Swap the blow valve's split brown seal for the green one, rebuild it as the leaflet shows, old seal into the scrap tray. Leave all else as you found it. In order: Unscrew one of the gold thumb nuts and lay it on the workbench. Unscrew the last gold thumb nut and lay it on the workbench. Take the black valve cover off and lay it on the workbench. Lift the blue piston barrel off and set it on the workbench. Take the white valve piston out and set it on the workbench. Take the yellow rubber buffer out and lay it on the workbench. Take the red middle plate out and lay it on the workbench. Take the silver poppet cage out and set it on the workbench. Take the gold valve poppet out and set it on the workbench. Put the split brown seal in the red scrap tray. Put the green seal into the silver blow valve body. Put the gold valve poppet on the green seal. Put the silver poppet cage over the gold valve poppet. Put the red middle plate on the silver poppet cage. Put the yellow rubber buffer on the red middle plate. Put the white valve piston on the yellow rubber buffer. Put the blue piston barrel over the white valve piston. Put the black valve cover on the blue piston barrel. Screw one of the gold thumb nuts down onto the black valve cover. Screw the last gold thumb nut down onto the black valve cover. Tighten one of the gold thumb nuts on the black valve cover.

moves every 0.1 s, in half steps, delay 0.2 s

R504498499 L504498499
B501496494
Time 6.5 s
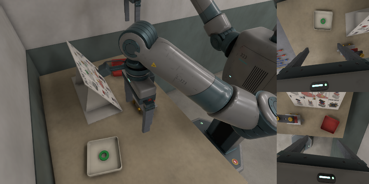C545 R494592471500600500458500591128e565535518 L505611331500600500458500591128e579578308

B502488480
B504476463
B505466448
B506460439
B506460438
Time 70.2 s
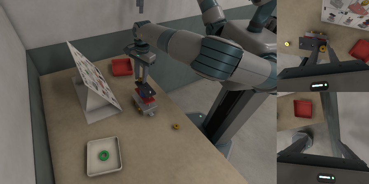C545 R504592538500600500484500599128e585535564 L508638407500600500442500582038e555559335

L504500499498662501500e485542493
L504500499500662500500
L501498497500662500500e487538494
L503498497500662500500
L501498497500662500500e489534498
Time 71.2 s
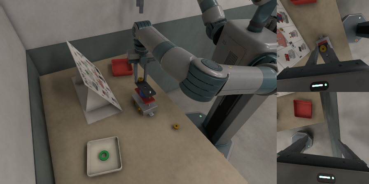C545 R505592538500600500484500599128e585535564 L508638407500600500600500500038e550573332

L504498499501662502500e493530498
L501500497501660502500
L501498497501656502500e494520502
L502498499500656500500
L502498499498654501500
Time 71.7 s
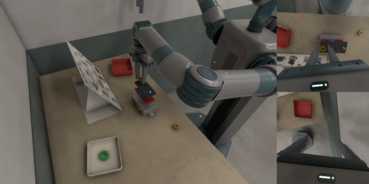C545 R505592538500600500484500599128e585535564 L508638407500600500547500412038e549578332

L504498499498654501500e493522505
L502498499500650500500
L503500497500612500500
L503500497500568500500
hold
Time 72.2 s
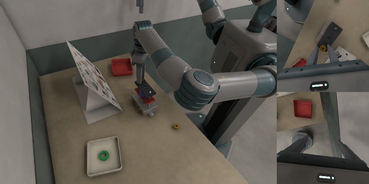C545 R505592538500600500484500599128e585535564 L508638407500600500451500413038e548582332

L502498499
hold
hold
L504498499500500500484
hold
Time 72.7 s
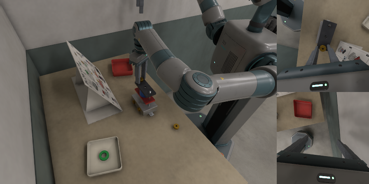C545 R505592538500600500484500599128e585535564 L508638407500600500440500420038e548583332

hold
hold
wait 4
L502498499502494499500
L502498499502458499493
L502498499503412501504e502490499
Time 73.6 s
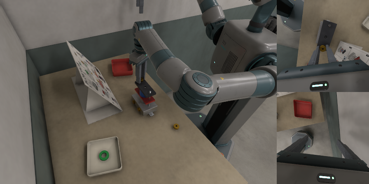C545 R505592538500600500484500599128e585535564 L508638407500600499440499420028e548583332

L502498499501376502500
L502498499501356502500e504478500
L502498499500350500500
L502498499500346500500e505476502
L504498499500344500500
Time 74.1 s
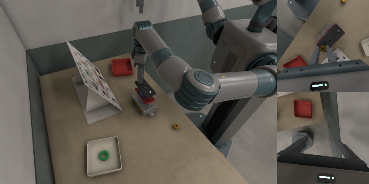C545 R505592538500600500484500599128e585535564 L508638407500600500501500400027e548580332

L502498499501342502500
L502498499501340502500e505476502
L502498499501338502500
L502498499501338502500e508470504
L502498499501338502500
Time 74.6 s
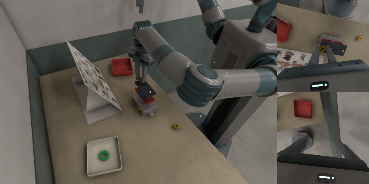C545 R505592538500600500484500599128e585535564 L508638407500600500588500452027e550575332

L502498499502338499500e508468505
L502498499502338499500
L502498499500338500500
L502498499500338500500e509466507
L502498499501338502500
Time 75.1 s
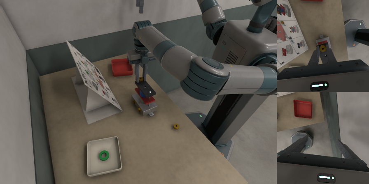C545 R505592538500600500484500599128e585535564 L508638407500600500589500546027e551570333

L502498499501336502500
L502498499501338502500e510464511
L502498499500338500500
L502498499500338500500e513458517
L502498499500338500500
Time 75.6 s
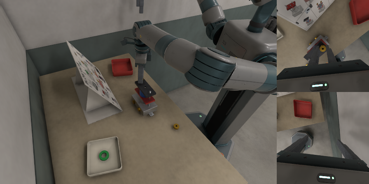C545 R505592538500600500484500599128e585535564 L508638407500600500489500599027e553562335

L502498499501338502500
L502498499501338502500e514456520
L502498499501368502500
L502498499501414502500
hold
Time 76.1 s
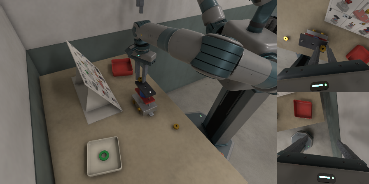C545 R505592538500600500484500599128e585535564 L508638407500600500411500546027e555555337

hold
hold
hold
L502498499501500502515
L502498499501500502510
